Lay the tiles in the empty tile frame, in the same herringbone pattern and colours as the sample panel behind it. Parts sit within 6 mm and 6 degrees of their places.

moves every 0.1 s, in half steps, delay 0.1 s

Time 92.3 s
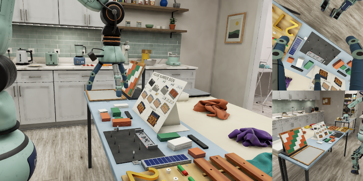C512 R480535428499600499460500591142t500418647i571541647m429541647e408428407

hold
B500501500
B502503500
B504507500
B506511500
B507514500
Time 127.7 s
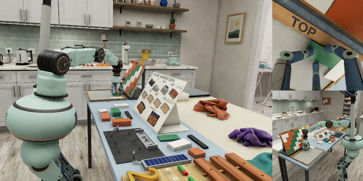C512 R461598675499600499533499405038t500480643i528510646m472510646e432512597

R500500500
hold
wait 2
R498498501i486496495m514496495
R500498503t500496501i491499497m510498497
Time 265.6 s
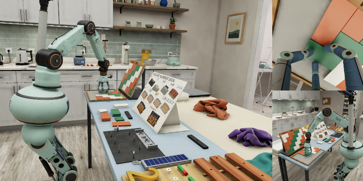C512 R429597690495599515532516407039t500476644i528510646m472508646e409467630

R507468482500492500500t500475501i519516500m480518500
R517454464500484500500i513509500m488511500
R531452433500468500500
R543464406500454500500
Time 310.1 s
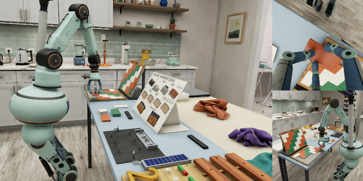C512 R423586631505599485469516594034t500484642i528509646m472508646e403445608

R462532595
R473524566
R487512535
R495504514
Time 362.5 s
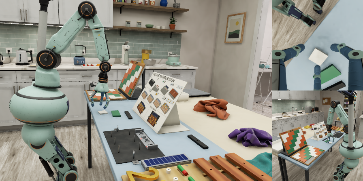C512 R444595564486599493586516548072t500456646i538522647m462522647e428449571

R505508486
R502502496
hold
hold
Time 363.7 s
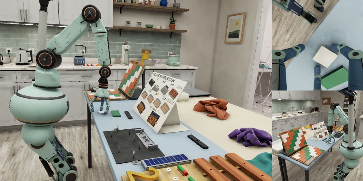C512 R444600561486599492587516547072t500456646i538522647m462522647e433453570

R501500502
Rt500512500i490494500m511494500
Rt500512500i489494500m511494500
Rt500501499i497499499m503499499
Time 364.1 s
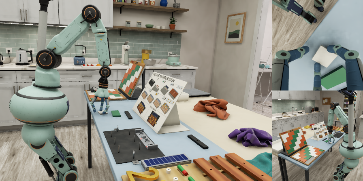C512 R444600561486599492587516547048t500471647i530516647m471516647e433453570

Rt500501498i493497497m507497497
hold
hold
Rt500501500
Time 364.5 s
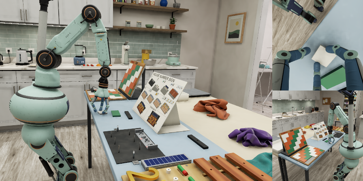C512 R444600561486599492587516547044t500473645i529514646m472514646e433453570

Rt500502500i493498498m508498498
Ri491497498
Rt500503499i490497497m510497497
Rt500503499i489496497m511496497
Rt500503499i488496496m512496496
Rt500503499i487496496m513496496
Rt500503499i486496495m514496495
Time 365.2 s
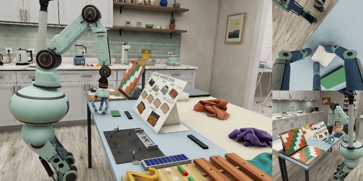C512 R444600561486599492587516547040t500477644i528512646m472512646e433453570

R500498500i485496495m515495495
R500492500
R498480507500502500500
R490462523
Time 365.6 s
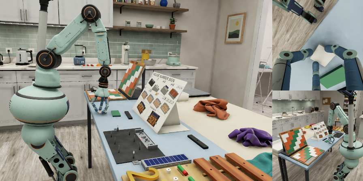C512 R444598562486599493587516546038t500479643i528511646m472510646e431451570

R481448548500502500500m515498495
R470442579
R463450605501504502500
R456466620503506500500
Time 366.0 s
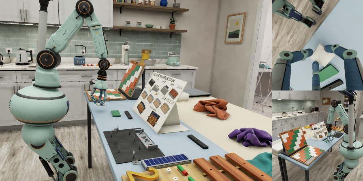C512 R438586578486599492588516544038t500479643i528511646m472510646e418442578

R456484620503506500500
R455494621
R456500620501504502500
R455500621503506500500
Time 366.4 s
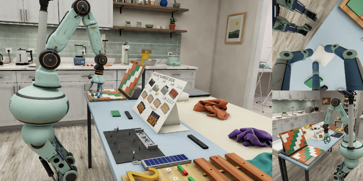C512 R429584604487599492590515541038t500479643i528511646m472510646e411441590

R456500623503506500500
R453500622504504502500
R455500621504504502500
R456500623501506502500
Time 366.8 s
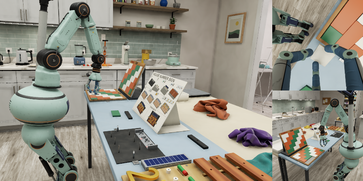C512 R419584630487599494591515538038t500479643i528511646m472510646e405443603

R456502623501506502500
R454504624503506500500
R455510621
R456522623503504500500
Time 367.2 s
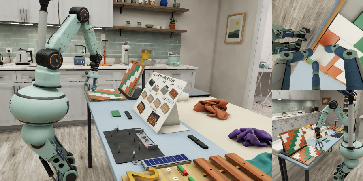C512 R410585657487599494593514535038t500479643i528511646m472510646e401449616

R458530622501506502500
R460534612501506502500
R469530590
R480520556503502500500
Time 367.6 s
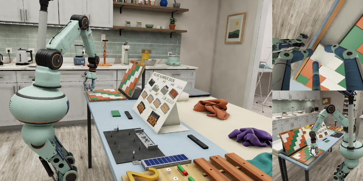C512 R401592680486599494594515532038t500479643i528511646m472510646e397460631

R491510527
R497504510
hold
hold
hold
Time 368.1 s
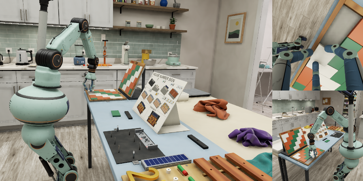C512 R400593684486599495594515531038t500479643i528511646m472510646e396462633

R500500500
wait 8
R504504502498500507500
R508510504494498512500
R505512504
R501512502500500503500
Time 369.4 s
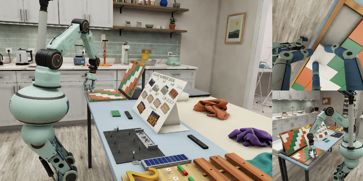C512 R401594684481598492593520532038t500479643i528511646m472510646e398466635

R500510500
R502510499
R502506496
R502504496
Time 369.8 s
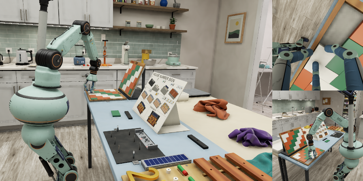C512 R401597684481598493593521532038t500479643i528511646m472510646e399467635

hold
hold
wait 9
Ri486496495m514496495
R497498500t500497501i489498497m510498497
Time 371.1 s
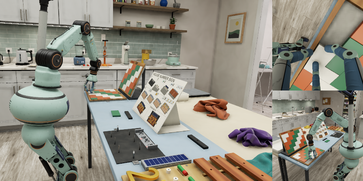C512 R401597684481598493593521532038t500479643i528511646m472510646e399467635

Rt500484503i502505500m497505500
R499494498t500471503i515513501m484513501
R500488497t500472502i519515501m480515501
R509474483500506500500i516512501m484514501
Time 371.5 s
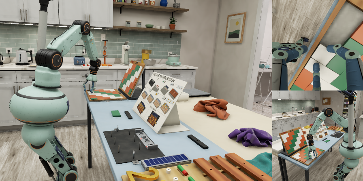C512 R401596683481598493593521532074t500453646i539521647m460519647e399466635

R520460464500514500500m493508500
R538452432500528500500
R555454404500538500500
R565468388499542498500
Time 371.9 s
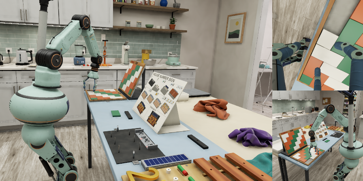C512 R409586669480598497597520513092t500447646i547527647m453527647e402454622

R566486386499546498500
R566496383499546498500
R568498382499546498500
R567500384499546498500
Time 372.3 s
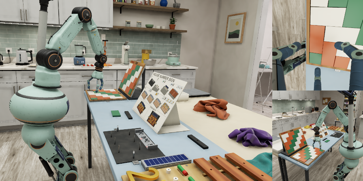C512 R421584647481598504597520483092t500446646i547527647m453527647e407448610

R568502382497546500500
R568502382496546498500
R567502384498546497500
R567500384498546497500
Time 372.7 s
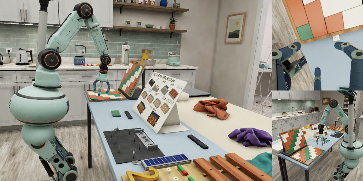C512 R438584619484598510583519447092t500446646i547527647m453527647e415443592

R568502382497546500500
R569506383497544500500
R569512383496546498500
R567526384496546498500
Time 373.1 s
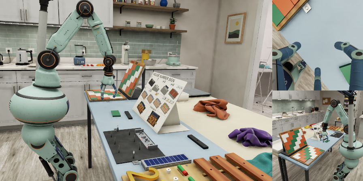C512 R453585593489598514559518421092t500446646i547527647m453527647e421444578

R566538386496544498500
R564546390496542498500
R558544405499538498500
R539532437499526498500
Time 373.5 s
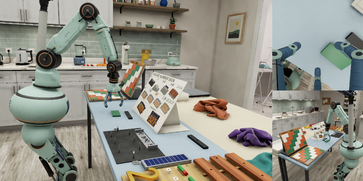C512 R466593570494599516531517406092t500446646i547527647m453527647e432452566

R521518466499512498500
R509506488499504498500
R503502498497502500500
hold
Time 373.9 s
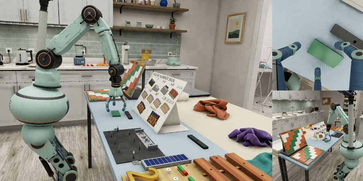C512 R469596565496599515525516405092t500446646i547527647m453527647e435454563

hold
R498512501500502500500t500506501i495497500m505497500
R498522501500504500500t500512501i490494500m510494500
R500520500499504498500t500512500i490494500m510494500
